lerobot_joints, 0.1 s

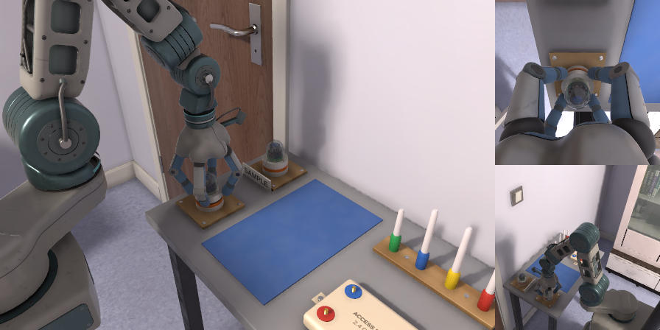R joints -25 28 12 140 0 29 135, 465 58 46, 0 0 -100, -74 -67 0, 56, tips 0 -37 157, 37 0 157, 0 38 157, -38 0 157. Torso joints 524. Camera 75 -551 591, 52 64 -56, 75 -66 -4
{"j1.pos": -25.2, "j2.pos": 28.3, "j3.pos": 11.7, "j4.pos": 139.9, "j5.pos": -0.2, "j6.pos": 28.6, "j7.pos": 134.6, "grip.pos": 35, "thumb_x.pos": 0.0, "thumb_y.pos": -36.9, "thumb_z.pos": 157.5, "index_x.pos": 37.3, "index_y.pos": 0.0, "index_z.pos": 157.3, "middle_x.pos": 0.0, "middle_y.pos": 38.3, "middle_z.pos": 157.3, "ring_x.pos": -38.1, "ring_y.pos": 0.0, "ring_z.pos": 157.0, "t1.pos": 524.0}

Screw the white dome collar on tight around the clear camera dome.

{"j1.pos": -25.5, "j2.pos": 28.8, "j3.pos": 11.7, "j4.pos": 139.8, "j5.pos": -0.2, "j6.pos": 28.6, "j7.pos": 136.2, "grip.pos": 39, "thumb_x.pos": 0.0, "thumb_y.pos": -40.9, "thumb_z.pos": 157.6, "index_x.pos": 41.4, "index_y.pos": 0.0, "index_z.pos": 157.4, "middle_x.pos": 0.0, "middle_y.pos": 42.3, "middle_z.pos": 157.3, "ring_x.pos": -42.0, "ring_y.pos": 0.0, "ring_z.pos": 156.9, "t1.pos": 524.0}
